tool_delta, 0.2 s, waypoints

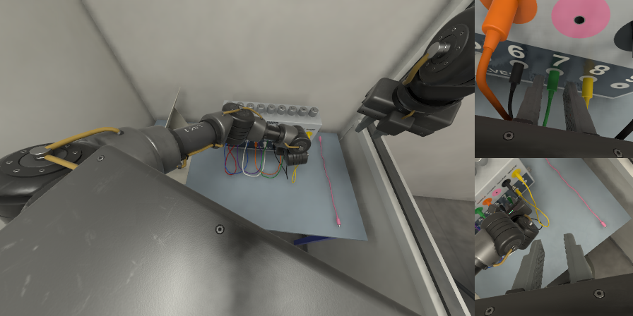R 302 274 245, 20 93 30, 83 1 -56, 25. L 241 659 476, 9 69 71, 99 -1 -11, 25. Base. Head 28 58. Camera 1608, 0 85 53, 100 0 0

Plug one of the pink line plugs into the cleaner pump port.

R496521545488504527500 L508500467491492507500 B500500500 E500499
